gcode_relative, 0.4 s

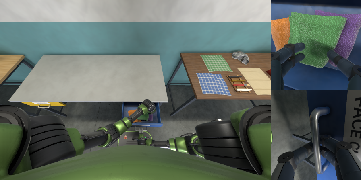R 206 -54 679, 77 0 -64, 64 0 77, 0, tips 0 -1 143, 12 0 144, -12 0 144. L 353 -110 744, 0 27 -96, 0 -96 -27, 43, tips 0 31 145, 12 -30 146, -12 -30 146. Base. Head 0 60. Camera 100 -1 1657, 50 0 -87, 0 -100 0

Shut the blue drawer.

T2 G91 G1 X6.9 Y9.1 Z29.7 A-4.8 B0.0 C0.0 S43.4
